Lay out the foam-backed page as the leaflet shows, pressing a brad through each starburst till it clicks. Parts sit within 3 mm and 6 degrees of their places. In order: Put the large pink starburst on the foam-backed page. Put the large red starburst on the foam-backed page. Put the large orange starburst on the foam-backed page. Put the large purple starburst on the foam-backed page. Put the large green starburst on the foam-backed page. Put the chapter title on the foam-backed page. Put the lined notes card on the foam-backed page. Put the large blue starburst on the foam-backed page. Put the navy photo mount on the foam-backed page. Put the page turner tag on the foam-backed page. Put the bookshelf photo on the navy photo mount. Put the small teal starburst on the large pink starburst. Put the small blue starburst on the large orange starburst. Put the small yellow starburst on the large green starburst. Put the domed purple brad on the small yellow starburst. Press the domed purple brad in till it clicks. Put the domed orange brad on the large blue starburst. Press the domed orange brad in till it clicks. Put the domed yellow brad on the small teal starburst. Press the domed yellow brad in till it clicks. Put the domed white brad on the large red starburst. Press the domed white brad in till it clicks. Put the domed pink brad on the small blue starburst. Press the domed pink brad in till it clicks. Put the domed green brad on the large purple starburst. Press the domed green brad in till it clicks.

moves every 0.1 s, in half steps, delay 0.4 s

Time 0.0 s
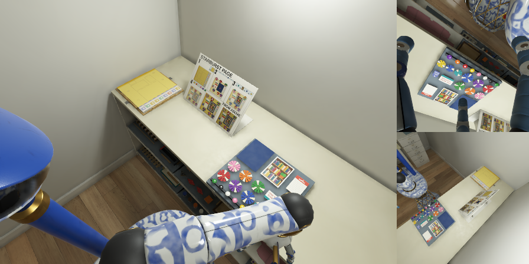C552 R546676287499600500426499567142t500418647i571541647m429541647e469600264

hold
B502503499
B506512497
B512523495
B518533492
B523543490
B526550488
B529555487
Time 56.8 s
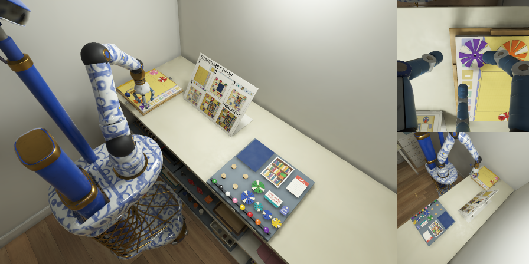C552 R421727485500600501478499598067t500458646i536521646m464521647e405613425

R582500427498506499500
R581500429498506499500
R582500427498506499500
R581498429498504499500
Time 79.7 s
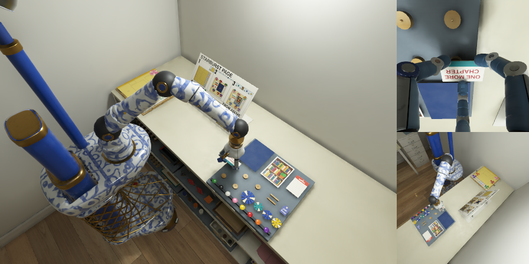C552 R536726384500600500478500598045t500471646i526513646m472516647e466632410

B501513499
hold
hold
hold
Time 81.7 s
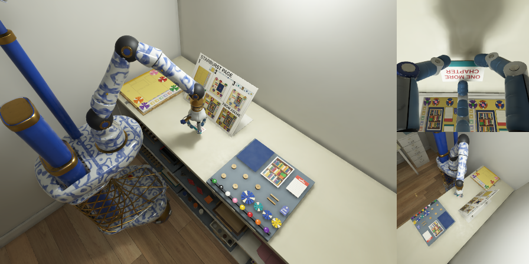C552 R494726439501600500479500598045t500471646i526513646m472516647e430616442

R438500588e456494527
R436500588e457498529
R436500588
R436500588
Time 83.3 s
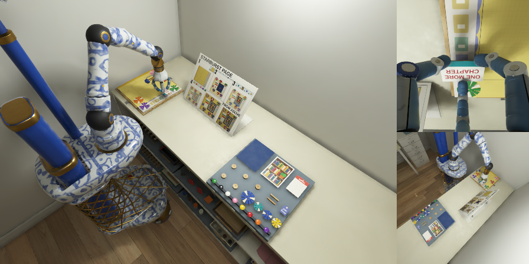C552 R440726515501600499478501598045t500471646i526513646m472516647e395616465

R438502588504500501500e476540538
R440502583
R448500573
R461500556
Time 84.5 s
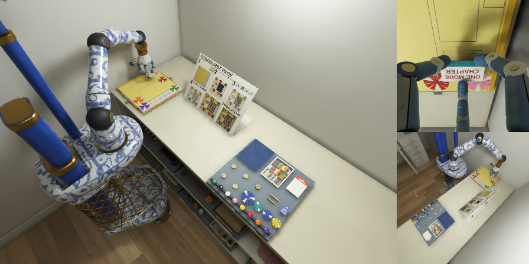C552 R412726554500600500478500598045t500471646i526513646m472516647e384635483

hold
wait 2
R500516500
R500530500499500502500
R502536501
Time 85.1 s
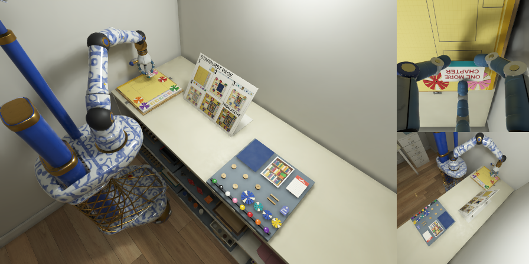C552 R412726554500600500478500598045t500471646i526513646m472516647e384634483

R503530499
R501524498
R500518500
R500510500
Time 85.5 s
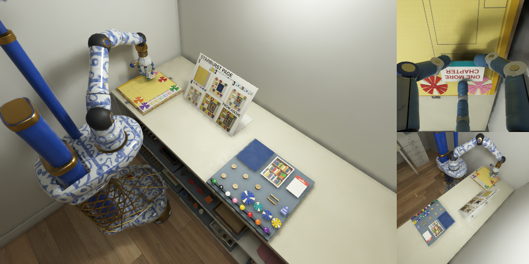C552 R412730554499600500478500598045t500471646i526513646m472516647e384636484

hold
Rt500499500i499502500m504498499
Rt500493500i504505500m498501499
Rt500490501i508507501m494503500
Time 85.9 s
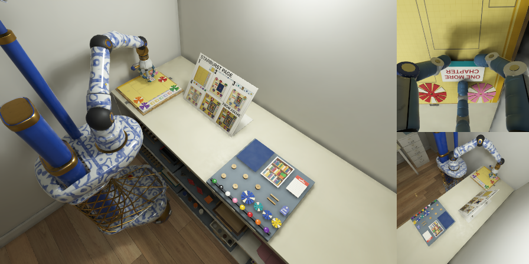C552 R412735554499600500478500598045t500471646i526513646m472516647e384638486

Rt500490501i509507501m493504500
Ri506504500
Ri504502500
Ri502501500m499501500
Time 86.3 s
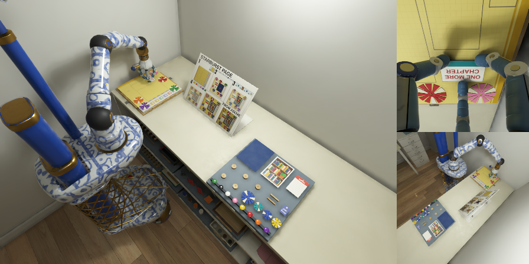C552 R412735554500600500478500598049t500468646i527515646m471517646e384638486

hold
hold
R500494500
R500488500i499500500
R500482500
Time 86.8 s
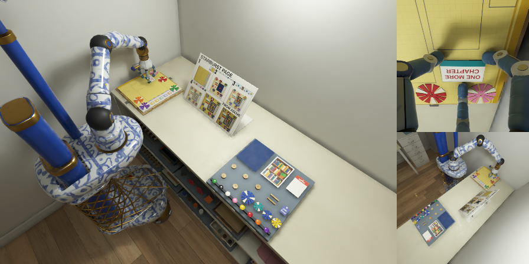C552 R412735554499600500478500598064t500460647i535520647m465520646e384638486

R500476500
R500466500498500499500
R502460501
R500474500
R501490498
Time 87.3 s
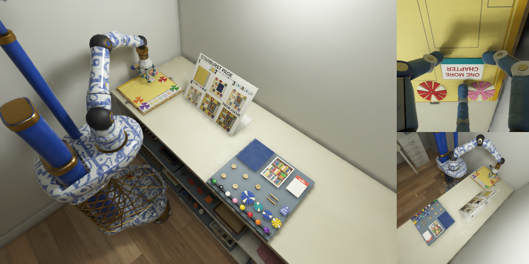C552 R412733554499600500478500598065t500460647i535520647m465520646e384637485

hold
hold
hold
B500497500
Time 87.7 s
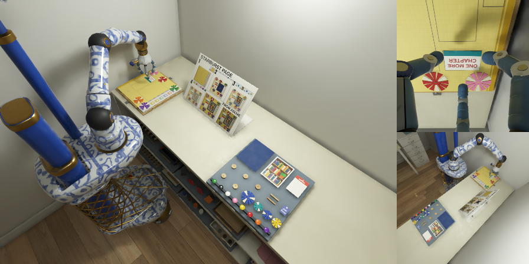C552 R412727554500600500478500598064t500460647i534520647m465520646e384635483

B500490500
B500483500
R503498499 B500476500
B500469500
B500462501
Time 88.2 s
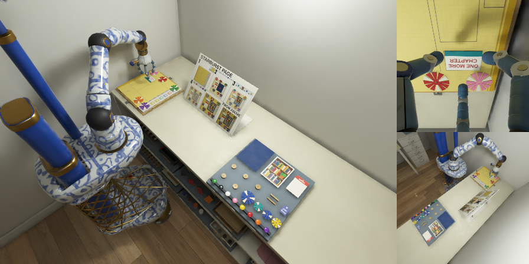C552 R412726553500600499478501598064t500460647i534520647m465520646e385635483

B499456501
B499451500
B500445500
B500441501
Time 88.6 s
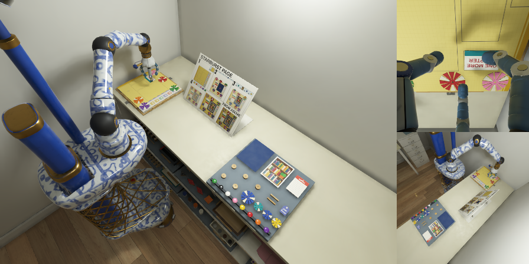C552 R420726545500600499478501598064t500460647i534520647m465520646e391635476

B500436501
B499434501
B499432501
B499430501
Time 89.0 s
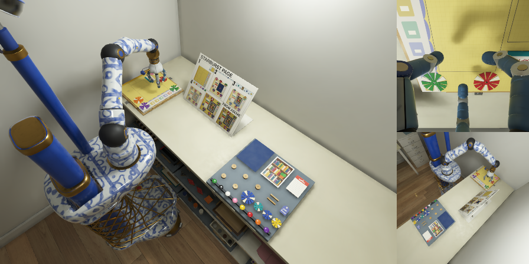C552 R432726531500600499478501598064t500460647i534520647m465520646e405635461

B500429500
B500428500
B500430501
B499432501
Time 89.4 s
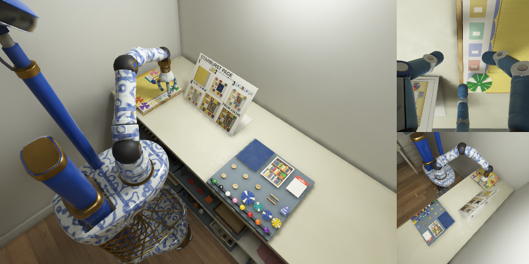C552 R452726508500600499478501597064t500460647i534520647m465520646e423635440

B499434501
B500436501
B500441500
B500445500
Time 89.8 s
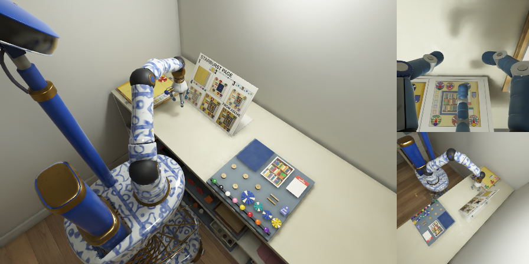C552 R473726486500600499478500597064t500460647i534520647m465520646e443635418

B499451500
B499455501
B500461501
B500467501
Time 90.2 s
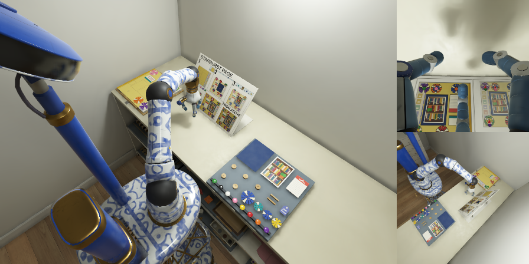C552 R490726467500600499477500597064t500460647i534520647m465520646e461635398

B500475500
B500482500
B500490500
hold
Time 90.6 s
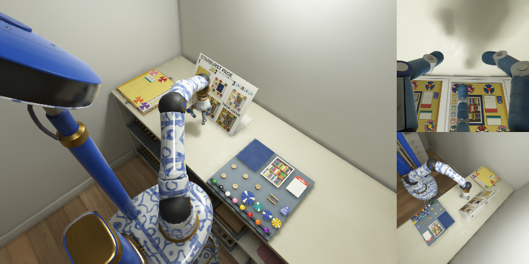C552 R502726454500600500477500597064t500460647i534520647m465520646e474635384

hold
hold
hold
R514498486500496500500t500496500i504502500m497502500
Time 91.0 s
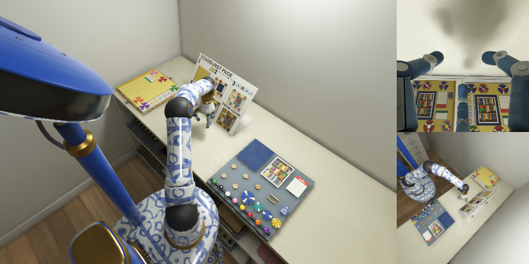C552 R507726449500600500477500597064t500460647i534520647m465520646e480635378

R530498470502490501500t500491500i508505500m492504500
R553496449502484501500t500491500i509505500m492504500
R568494435500480500500m494503500
R577492428500478500500
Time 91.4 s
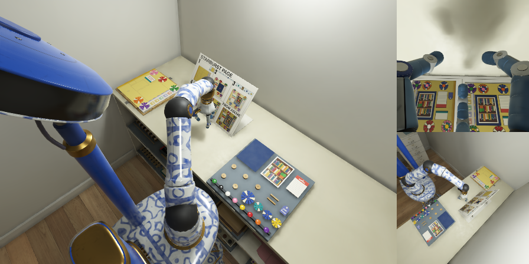C552 R507726449500600499477501597065t500460647i534520647m465520646e480635378

R581494423498476499500
R581494423498474499500e537472469
R583496424498476499500e536476471
R583496424498476499500e539480469
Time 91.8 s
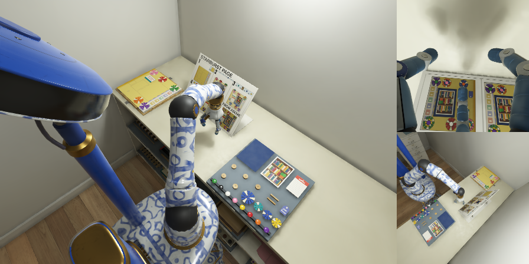C552 R519726438499600501465499594083t500451647i543525647m457524646e485628373

R583498424498476499500e543482471
R584500422500476500500e543486471
R584500422500476500500
R582502421498476499500
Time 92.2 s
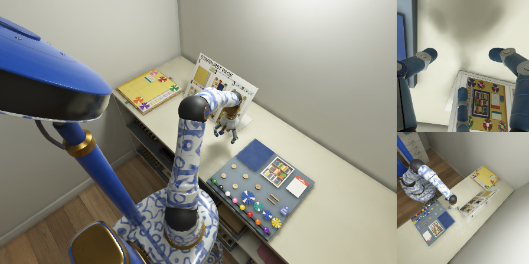C552 R536725421499600500449499586084t500450647i543525647m457525646e493622366

R584500422498474499500
R583500424500476500500
R583502424500476500500
R584502422499476497500
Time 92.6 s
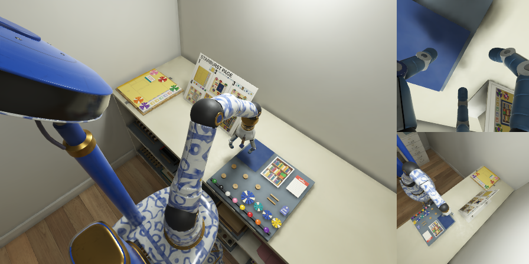C552 R554725405499600501434499575084t500450647i543525647m457525646e502619360

R584502422499476497500e544508478
R584502422500476500500e546512478
R583502424500476500500
R584502422500476500500
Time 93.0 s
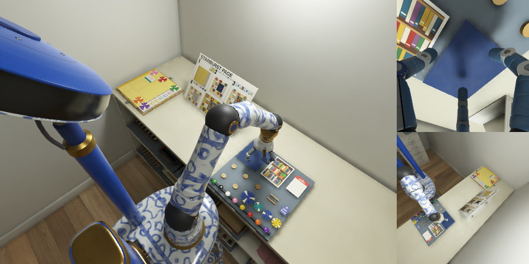C552 R572725389499600500422499562084t500450647i543525647m457525646e513618353

R582500426501476498500
R577502428499478497500
R570502436499480497500
R554502451500484500500
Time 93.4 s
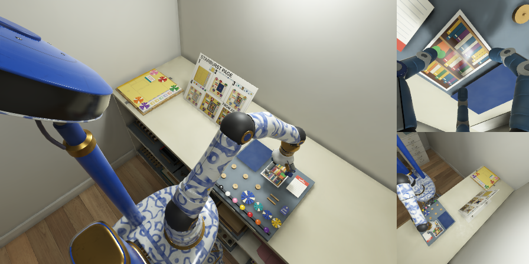C552 R587726374499600500413499549084t500450647i543525647m457525646e524620348

R538500467501488498500
R519500482
hold
R500500500
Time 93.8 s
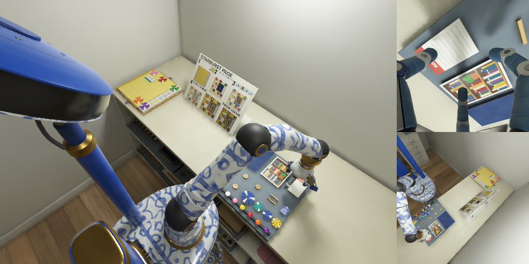C552 R605726358499600500405500533084t500450647i543525647m457525646e535625341

hold
R500502500
R500516500
R500532500499500502500
R500534500
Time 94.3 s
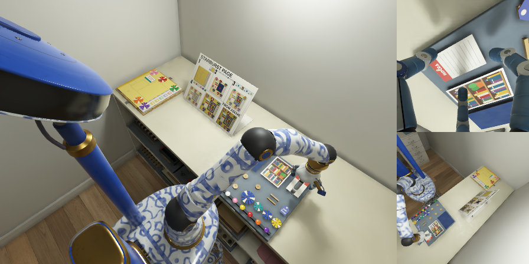C552 R609726354500600500404500529084t500450647i543525647m457525646e538627338

R500526500e507512511
R498514499
hold
hold
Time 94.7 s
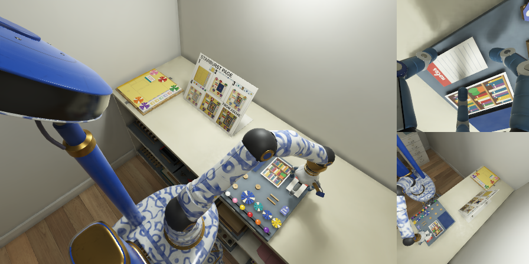C552 R609731354499600500404499529084t500450647i543525647m457525646e539628339

Rt500503500i498498500m503499500
Rt500508500i493496500m507496500
Rt500512500i490494500m510494500
Rt500512500i490494500m510494500
Rt500511500i490494500m510494500
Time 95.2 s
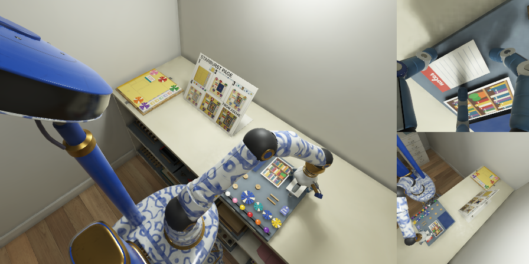C552 R609733354499600500404499529084t500450647i543525647m457525646e540630340

Rt500504499i496498499m505497499
Rt500505498i494497498m507496498
hold
Ri496498499
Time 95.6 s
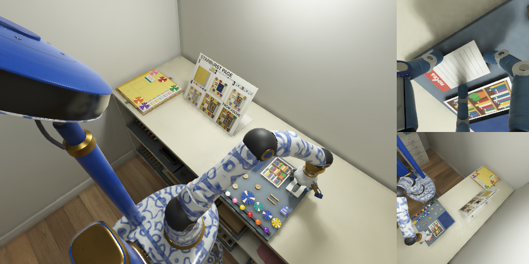C552 R609733354499600500404500529065t500461647i535520647m465520647e540630340

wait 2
R500496500
R500490500
R500482500
R499476502
R488474509
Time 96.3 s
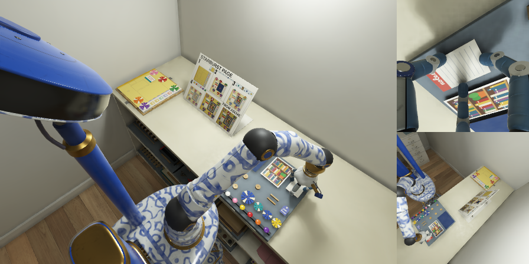C552 R609733354499600500404500529057t500464646i531518646m467519646e540630340

R474476520
R448484539
R427492554
R416498561
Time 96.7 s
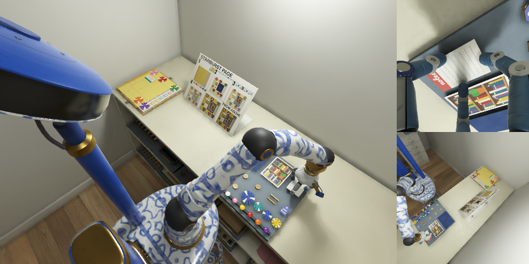C552 R609730354500600500404500529057t500464646i531518646m468520646e539628340

R413500564
R414500562e447478523
R413498564
R413498564
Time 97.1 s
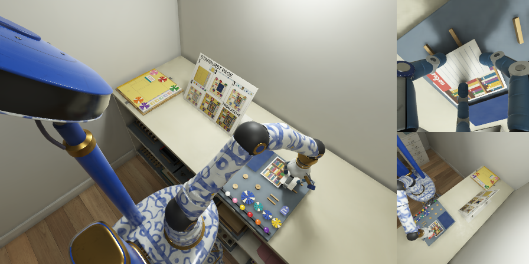C552 R599726362500600500404500529057t500464646i531517646m468520646e532623342

R414500562
R414500562
R414500562
R415500565
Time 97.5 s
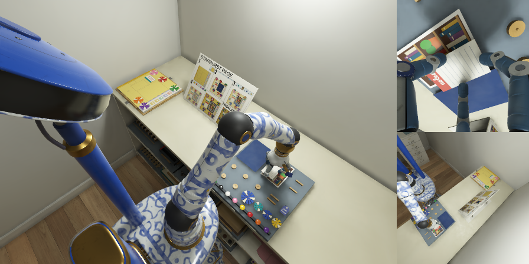C552 R580726375500600500404500529057t500464646i531517646m468520646e520617346

R415500565e456496522
R414500562
R414500562
R416500563
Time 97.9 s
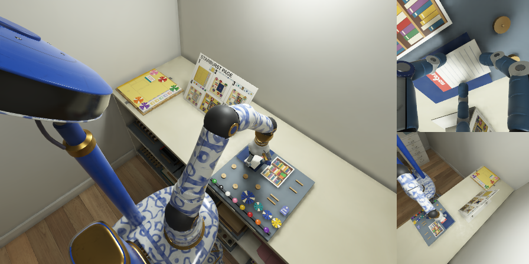C552 R564727387500600500404500529057t500464646i531517646m468520646e511615349

R416500563
R413500564
R413500564
R413500564e459514526
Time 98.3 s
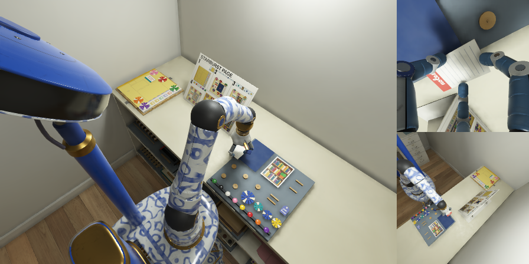C552 R544727402500600500404500529057t500464646i531517646m468520646e502614354

R416500561e458516527
R422500557
R430500551
R447500540
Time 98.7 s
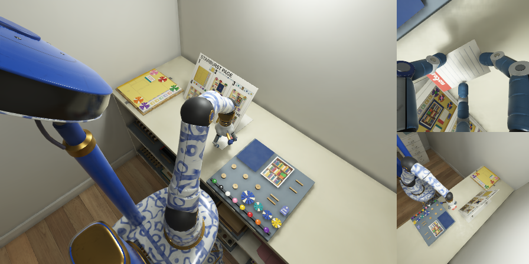C552 R525727416500600499404500529057t500464646i531517646m468520646e495616359

R463500527
R483498513
hold
R500500500
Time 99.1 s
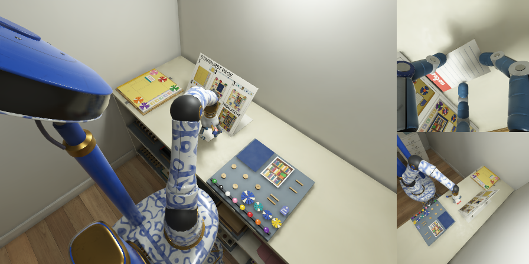C552 R510727427500600499404500529057t500464646i531517646m468520646e487619364

hold
hold
B500502500
B500507500
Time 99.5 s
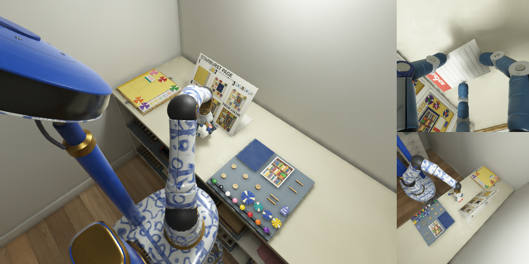C552 R504727432500600499404500529057t500464646i531517646m468520646e485621366

B500513500
B500519500
B501524501
B501529501
B500533501
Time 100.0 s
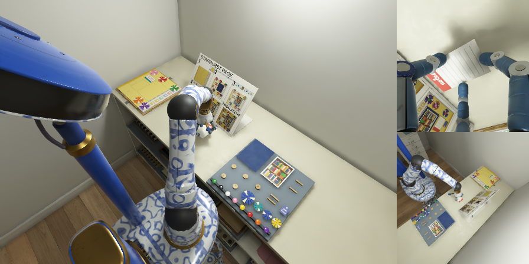C552 R503727432499600500404500529057t500464646i531517646m468520646e484621367

B500537500
B501541501
B501545501
B501548501
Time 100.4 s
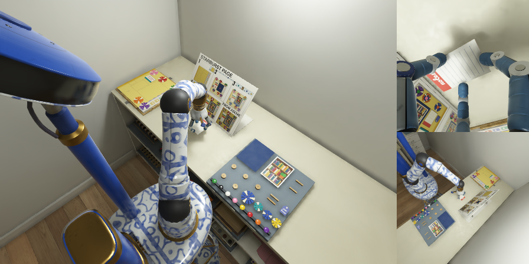C552 R497727439499600500404500529057t500464646i531517646m468520646e478621374

B501550501
B501552501
B501554501
B501553501
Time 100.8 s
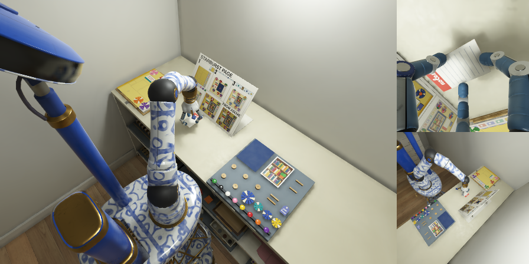C552 R486727451499600500404500529057t500464646i531517646m468520646e466621387

B501553501
B501553501
B501551501
B501550501
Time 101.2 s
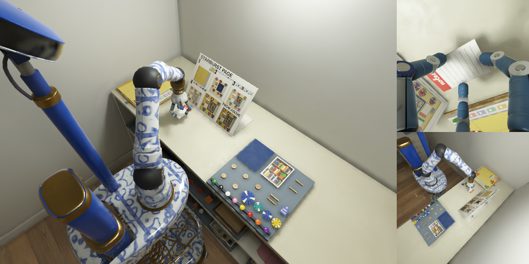C552 R471727467500600500404500528057t500464646i531517646m468520646e451621403

B500547501
B500544500
B501540500
B501536501
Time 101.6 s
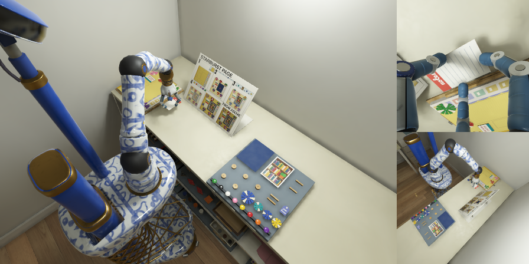C552 R454727485500600500404500528057t500464646i531517646m468520646e436621419

B501532501
B500528500
B500522500
B500517501
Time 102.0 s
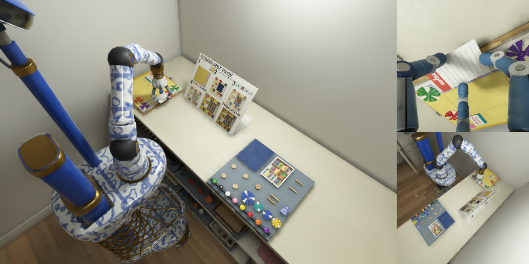C552 R441727499500600500404500528057t500464646i531517646m468520646e423621433

B500512501
hold
hold
hold
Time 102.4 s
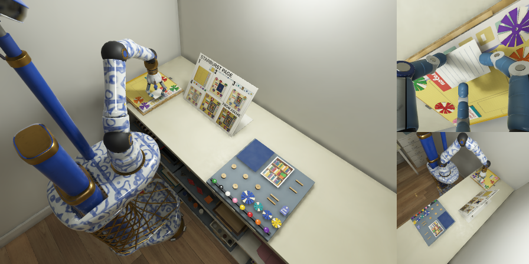C552 R432727508500600499404500528057t500464646i531517646m468520646e415621442

hold
R497500503
R485498512
R468498524
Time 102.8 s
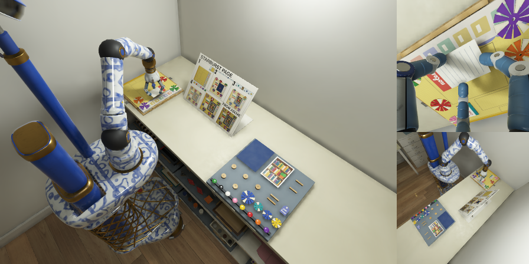C552 R430727510500600500404500528057t500464646i531517646m468520646e412621444

R446500542
R431500556
R419502566
R413500569
